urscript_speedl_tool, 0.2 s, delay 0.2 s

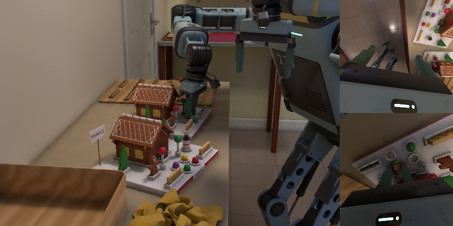R 64 468 1301, -12 99 7, -51 0 -86, 25. L 224 236 956, 0 100 0, -85 0 52, 110. Base. Camera 501, 0 34 94, 100 1 0

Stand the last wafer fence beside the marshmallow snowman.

speedl(in_tool([-0.025, -0.009, -0.156, 0.00, 0.00, 0.00]), a=5) # right
rq_move(196) # right
speedl(in_tool([0.000, 0.000, 0.000, 0.00, 0.00, 0.00]), a=5) # left
rq_move(0) # left
set_base([0.000, 0.000, 0.00])
